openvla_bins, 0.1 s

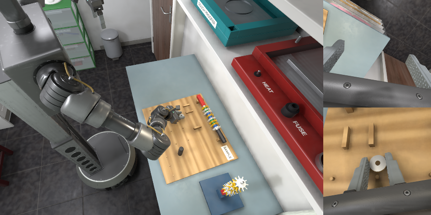R 128 50 1155, 68 7 73, 45 75 -49, 29. L -325 -454 923, -1 55 83, -54 -71 46, 110. Base. Camera 1017, 1 -55 -83

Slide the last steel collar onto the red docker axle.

129 125 118 128 128 128 3 128 128 128 128 128 128 255 128 128 128
